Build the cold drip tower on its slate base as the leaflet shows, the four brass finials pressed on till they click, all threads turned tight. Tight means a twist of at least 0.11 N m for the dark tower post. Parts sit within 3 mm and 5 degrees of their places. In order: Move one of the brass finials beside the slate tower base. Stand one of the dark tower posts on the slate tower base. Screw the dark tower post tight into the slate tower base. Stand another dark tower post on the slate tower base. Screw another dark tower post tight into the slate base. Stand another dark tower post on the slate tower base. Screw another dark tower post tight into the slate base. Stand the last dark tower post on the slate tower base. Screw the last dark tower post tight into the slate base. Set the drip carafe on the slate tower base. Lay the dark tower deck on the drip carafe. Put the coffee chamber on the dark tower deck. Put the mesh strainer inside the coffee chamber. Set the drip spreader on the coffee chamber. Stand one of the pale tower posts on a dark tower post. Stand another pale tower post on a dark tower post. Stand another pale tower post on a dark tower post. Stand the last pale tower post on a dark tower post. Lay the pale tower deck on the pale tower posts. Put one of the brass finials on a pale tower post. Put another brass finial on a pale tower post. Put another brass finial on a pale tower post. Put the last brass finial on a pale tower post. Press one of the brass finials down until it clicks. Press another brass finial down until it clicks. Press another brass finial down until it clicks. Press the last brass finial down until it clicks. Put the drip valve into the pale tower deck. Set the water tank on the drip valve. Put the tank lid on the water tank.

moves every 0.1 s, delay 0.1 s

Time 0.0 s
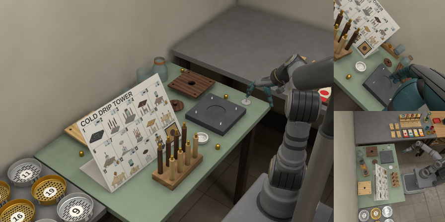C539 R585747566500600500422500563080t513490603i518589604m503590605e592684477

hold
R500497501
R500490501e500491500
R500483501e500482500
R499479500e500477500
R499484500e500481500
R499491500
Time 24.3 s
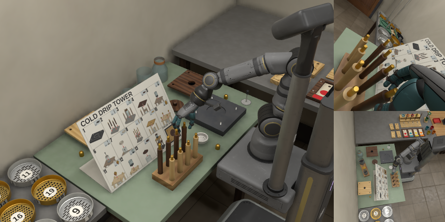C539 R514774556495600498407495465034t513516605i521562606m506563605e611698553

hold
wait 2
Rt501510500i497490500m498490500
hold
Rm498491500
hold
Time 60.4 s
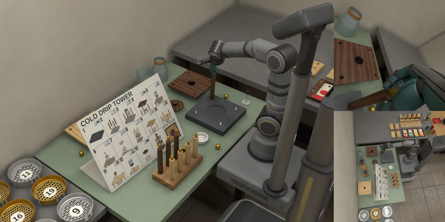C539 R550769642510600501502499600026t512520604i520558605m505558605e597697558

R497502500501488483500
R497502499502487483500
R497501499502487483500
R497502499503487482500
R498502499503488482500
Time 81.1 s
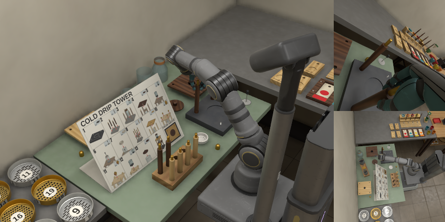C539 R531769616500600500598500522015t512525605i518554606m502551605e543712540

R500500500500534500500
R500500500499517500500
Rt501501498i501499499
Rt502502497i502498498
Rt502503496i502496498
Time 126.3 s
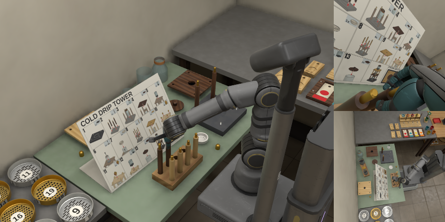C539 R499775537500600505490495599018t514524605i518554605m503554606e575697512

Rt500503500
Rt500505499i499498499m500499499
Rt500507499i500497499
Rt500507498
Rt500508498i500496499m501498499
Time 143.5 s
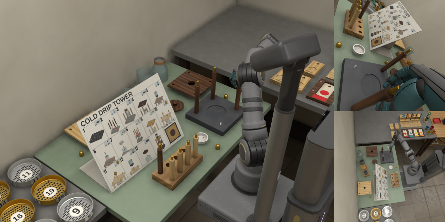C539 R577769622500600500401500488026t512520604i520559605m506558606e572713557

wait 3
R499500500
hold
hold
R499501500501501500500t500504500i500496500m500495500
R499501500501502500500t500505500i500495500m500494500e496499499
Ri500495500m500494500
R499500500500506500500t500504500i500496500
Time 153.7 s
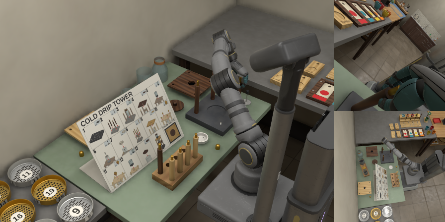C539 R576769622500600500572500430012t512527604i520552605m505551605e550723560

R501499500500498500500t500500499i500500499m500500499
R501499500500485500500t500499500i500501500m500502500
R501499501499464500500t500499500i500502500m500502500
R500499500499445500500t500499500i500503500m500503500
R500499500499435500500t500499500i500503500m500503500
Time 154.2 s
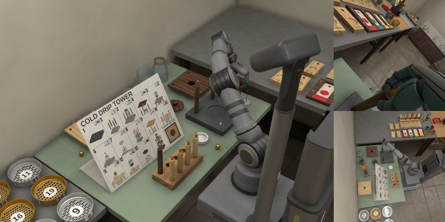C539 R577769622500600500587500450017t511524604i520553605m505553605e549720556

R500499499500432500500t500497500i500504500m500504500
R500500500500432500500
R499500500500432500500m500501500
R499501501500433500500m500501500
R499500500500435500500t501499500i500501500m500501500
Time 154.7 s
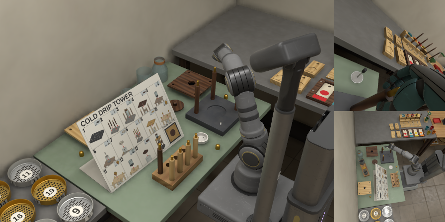C539 R577769622500600500587500549023t511521604i520558605m505557605e558702533

R499500500500439500500
R499500500500443500500m501501500
R499500501500449500500
R500500501500455500500
R501500501500459500500
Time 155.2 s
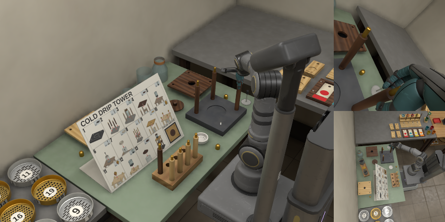C539 R576769621500600499517501598025t512520604i520558605m505558605e577697521

R501499500500459500500
R500499501501458500500
R499498501501457500500
R498498502501451501500
R498499502501443501500
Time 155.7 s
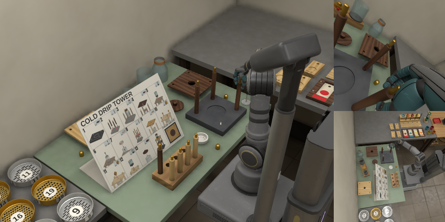C539 R577769621501600499456501590025t512520604i520558605m506558605e573698526

R499500502501436501500
R499501501500433501500
R500500500500432500500
R500501500499432500500
R500500499499447501500
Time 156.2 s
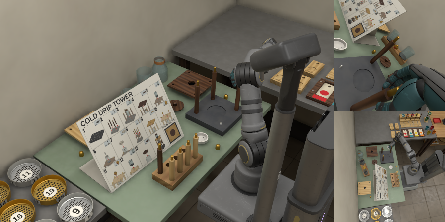C539 R576769622501600501401501515025t512520604i520558605m506558605e568708549

R499501499499469501500
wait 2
R499499500
hold
R500499501500501500500t500504500i500496500m500495500
R500499501500502500500
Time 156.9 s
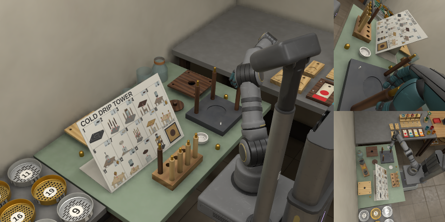C539 R576769621500600500403500477025t512520604i520558605m506558605e571715559

Ri500495500m500495500
R499499500500503500500t500503500i500496500m500497500
R499500500500516499500t500503500i500497500m500498500
R499500500500538499500t500501501
R500500500500557500500t502518494i498491497m499491496e490470458
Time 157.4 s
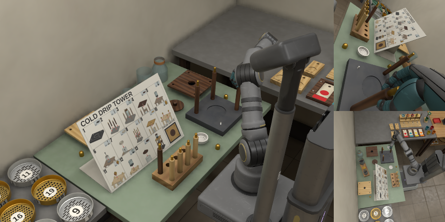C539 R576769622500600500401500483016t512524604i520553605m506553605e571714558

R500499500501565500500t505533483i497483493m499483491
R500499500500567500500t506535481i497482492m499483491
R499499499500567500500t505528486i497485494m499487493
R499499498500562500500t505524489i497488495m497488494
R499499499500553500500t506519492i497491496m497490495
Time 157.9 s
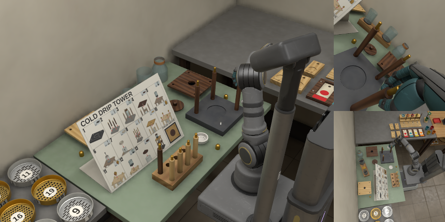C539 R577769622501600499428501570011t510527604i521551605m508551605e569701536

R500500500500545500500t506514495i498493498m498492497
R499499501500541500500t506510497i498494498m500494498
R499499501501540499500
R498499501501540499500t503510497
R498499501501541499500t503513496i499491497m500493497
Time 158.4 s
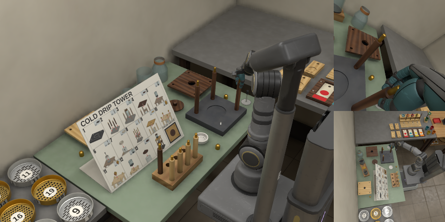C539 R577769621499600499493501600013t513527604i520553605m505551605e578697522

R499499501500548499500t503517494i499490497m499492497
R499499502500556499500t504520492i498489496m499490495
R499498502500564498500i498489496
R500498502500567498500t504521492i498487496m500489496
R500498502500568498500
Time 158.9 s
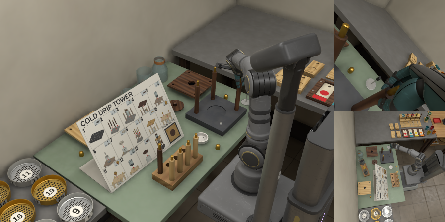C539 R576769621499600500564501577012t512527604i520552605m505550604e570698525

R500498502500568499500
R499499502500567499500t504519494i498491497m500493497
R499499502500567499500t504514496i498494498m500495498
R500499502500567499500t504510497i498496498m500497498
R500499502499565500500t504507498i499497499m500497499
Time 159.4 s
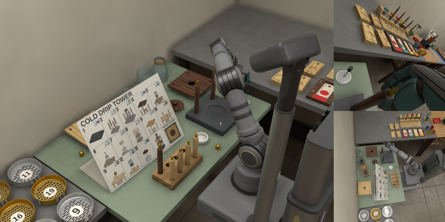C539 R576769621500600501599500485012t511526604i521551605m505550605e550711545

R500499501499547500500t504505499i499497499m500498499
hold
R500499500499507500500t504508498i499495499m500496498
Rt503510497m500495497
Ri499494498
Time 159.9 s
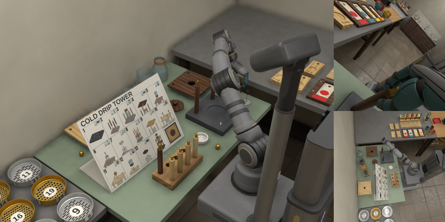C539 R576769622500600501572500431014t513525604i520552605m505552606e551723559

hold
Rt502512497i499493498m499494498
R501499501t502514495i499492497m499493497
Rt502516495m499492497
Rt502515495i498492497
R501499500t502514496
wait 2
R501499500500499500500t502511497i499495499m500495498
R501499500500494500500t501504499i500498499m500498499
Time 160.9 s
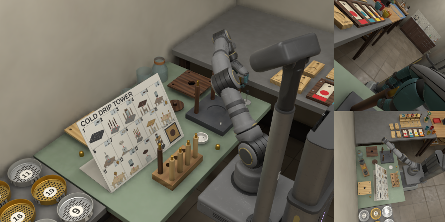C539 R576769622500600500572500431012t513526604i520551605m504551605e551723560

R501499500500475500500t500499500i500501500m500501500
R501499500500454500500t500499500i500501500
R500499500500439500500t500499500i500503500m500502500
R500499500500434500500t500499500i500503500m500502500
R499500500500432500500t500496500i500505500m500506500
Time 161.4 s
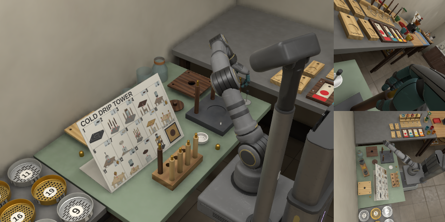C539 R577769622500600500598500478017t513523605i520553605m504553605e549714549

R499500500500432500500i500505500
R499500500500432500500t499496499m501504500
R499500500500433500500t500499500
R499500500500436500500t500501500
R499500500500440500500
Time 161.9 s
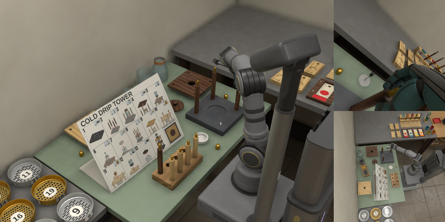C539 R577769622500600500569500573027t513519604i520558605m505558605e566699528

R499500500500446500500t500501500
R500500501500453500500
R500500501500457500500
R501500501500459500500
R500499500500458500500
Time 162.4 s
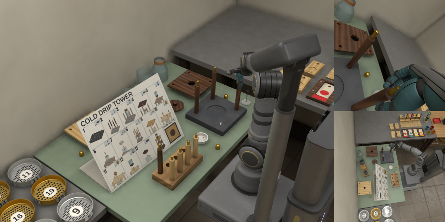C539 R576769621500600499499501600026t513520605i520558605m505558605e578697521

R500498501501458500500
R498498502501455501500
R498499502501447501500
R498499502501439501500
R499500501500434500500
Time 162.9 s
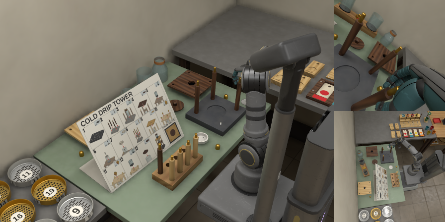C539 R577769621501600499442501582026t513520605i520558605m505558605e570699531

R499500501500432500500
R500501500499432500500
R500501500499437501500
R500501499499458501500
R499500499499480501500
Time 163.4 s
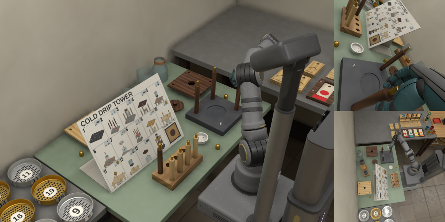C539 R577769622501600500401501486026t513520605i520558605m505558605e570712556

hold
R499499500500499500500
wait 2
R500500500500501500500t500503500i500498500m500496500
R500500500500502500500t500505500i500496500m500495500
R499500500500503500500t500505500m500494500
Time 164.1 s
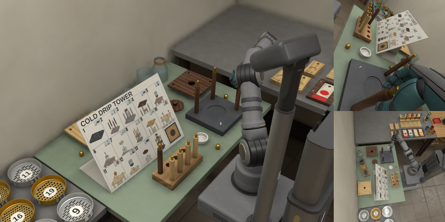C539 R577769622500600500403500477025t513520605i520558605m505558606e571715559

R499500500500507500500t500505500i500496500
R499499500500525500500t500502500m500499499
R500499500500546500500t501510497i499496499m500495497e491475467
R500499499501561500500t502520492i499492497m500490495
R500499499501566500500t503525489i498489496m499488495
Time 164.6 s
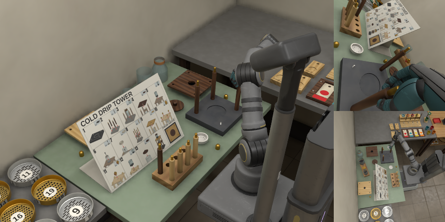C539 R576769622500600500400500503015t513525605i520554605m505553605e570711554

R499499499500567500500t504525489i498488496m499488495
R499499500500566500500t505527487i498487495m499486494
R499499500500559500500t505528486i498486494m500486493
R499500500500550500500t505525488i498487495m500487494
R499500500500543500500t504522490i498489496m500489495
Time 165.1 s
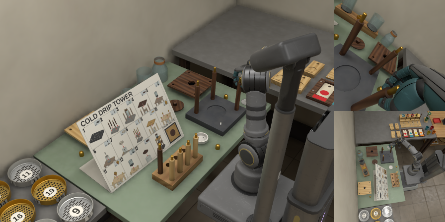C539 R577769621500600499448501585011t512528604i520553605m505551605e571699529

R498500500500541500500t504519492i498491497m499490496
R498500501500540500500t504517493m499491496
R498499501500540499500t504516494i498492497
R499499502500544499500t504515494m500492496
R499499502500552499500m500492497
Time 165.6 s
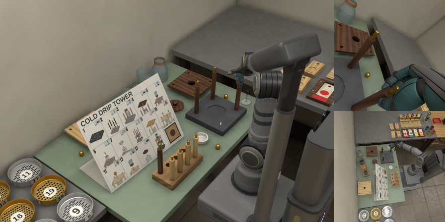C539 R577769621499600499509501600012t512528603i521553605m505551604e578697521

R499499502501560499500t504518493i498491497m500491496
R500499502501565498500t504522491i497489497m500490496
R500498502500567498500t505524489i497488496m499489495
R500498502500568499500
R500498502500568499500t505524490i498489496m500490496
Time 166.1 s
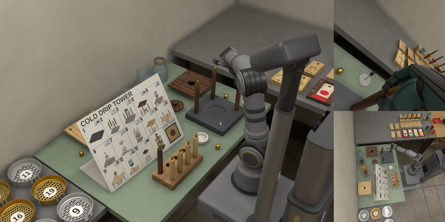C539 R576769621499600500583501556012t512527604i520552605m505551604e564700529

R501499502500568499500t505523491i499490496m500492496
R501499501499568499500t506521492i499491497
R501499502500568500500t508518494i499493498m500493497
R501499502499559500500t511515495i498495498m500495498
R501499502499538500500t513512496m501498499
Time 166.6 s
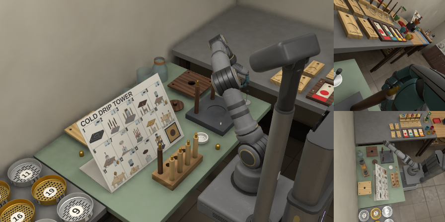C539 R576769621500600501591500458009t506529603i520552604m504549604e549716551

Rt514508498i499497499
Rt513507498i499495498m500498499
Rt514510497i499494498m500497499
Rt513512496i499492498m500496499
Rt508507498i499495499m500498499
R503499502500498500500t501501500i500499500m500500499
R503500502500490500500t500499500i500501500m500501500
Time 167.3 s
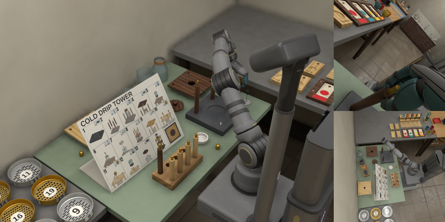C539 R576769621500600500572500431010t508529603i520553605m505550604e551722559

R502499502500471500500t500499500i500502500m500502500
R501499501500452500500t502499500i500503500m500502500
R501499501500441499500t502498500i500503500m500502500
R500500500500438499500t502497500i500503500m500504500
R500500500500438499500i500501500m500503500
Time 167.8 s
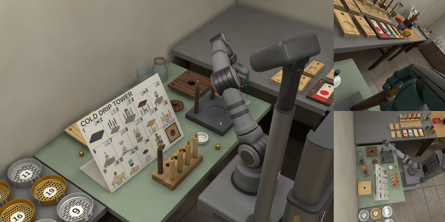C539 R577769622500600501596501471017t507525603i520556605m505553604e549713548

R500500500500437500500i500499500
R500500500500438500500t500499500i500499500m500501500
R499501501500438500500t501499500m500501500
R499501501500438500500t503498500i500501500m500502500
R499500501500440500500t504498501i500502501m500502501
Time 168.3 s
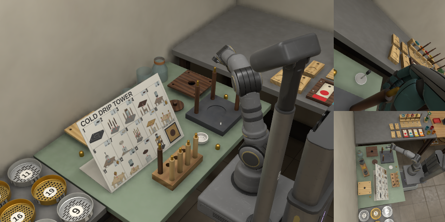C539 R577769622500600500579500561021t508522603i520556605m505556604e565700529

R500499500500446500500
R500499500500452500500t502499501
R499499501500461497500
R499500501500472491500
R497500501500481485500t501500500
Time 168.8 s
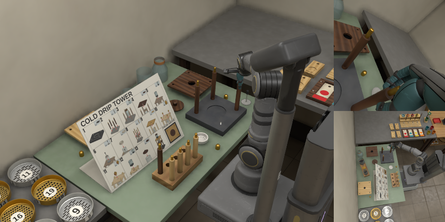C539 R576769621500600500511500599025t512520604i520558606m505558605e578697521

R497501500500485482500
R497501500501487482500
R497502499502487482500
R497502499503487483500
R497502499503487483500
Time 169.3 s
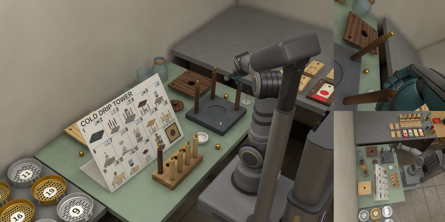C539 R576769621525597504486500599025t512520604i520558606m505558605e578697521

R498502499504488483500
R498502499505488483500
R498502499506488483500
R498502499506487483500
R498502498506487483500
